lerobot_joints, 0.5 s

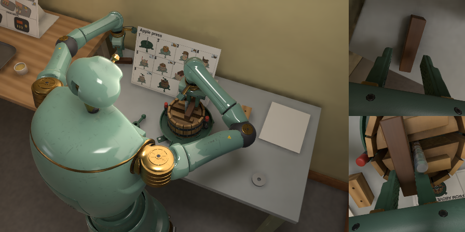R joints 89 34 -72 111 133 -132 111, 457 -133 971, 1 -1 -100, -20 98 -1, 23. L joints 83 42 -78 51 111 -100 -20, 607 419 838, -1 0 -100, -86 -51 1, 42. Torso joints 277. Base. Camera -188 -516 2015, 44 33 -84, 58 -82 -2
{"right_j1.pos": 88.8, "right_j2.pos": 34.0, "right_j3.pos": -71.9, "right_j4.pos": 110.7, "right_j5.pos": 133.4, "right_j6.pos": -132.4, "right_j7.pos": 111.4, "right_grip.pos": 21, "left_j1.pos": 83.1, "left_j2.pos": 42.5, "left_j3.pos": -78.1, "left_j4.pos": 51.4, "left_j5.pos": 111.0, "left_j6.pos": -100.2, "left_j7.pos": -20.4, "left_grip.pos": 38, "t1.pos": 277.1, "forward.pos": 0.0, "left.pos": 0.0, "turn_left.pos": 0.0}

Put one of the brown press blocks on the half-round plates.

{"right_j1.pos": 87.2, "right_j2.pos": 34.0, "right_j3.pos": -71.8, "right_j4.pos": 110.9, "right_j5.pos": 131.4, "right_j6.pos": -131.7, "right_j7.pos": 110.7, "right_grip.pos": 0, "left_j1.pos": 83.1, "left_j2.pos": 42.4, "left_j3.pos": -78.1, "left_j4.pos": 51.3, "left_j5.pos": 111.0, "left_j6.pos": -100.2, "left_j7.pos": -20.4, "left_grip.pos": 38, "t1.pos": 277.1, "forward.pos": -0.1, "left.pos": 0.0, "turn_left.pos": 0.0}
